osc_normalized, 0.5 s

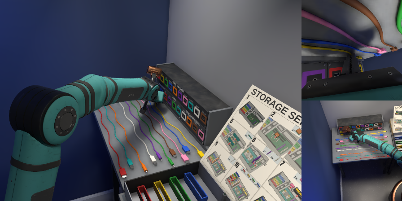R 1003 -132 16, 75 -1 -66, 2 100 0, 3. Camera -97 -401 641, 85 23 -48, 27 -96 2

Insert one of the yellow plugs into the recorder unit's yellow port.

[-0.163, 0.191, 0.035, 0.000, 0.000, 0.000, 1.00]
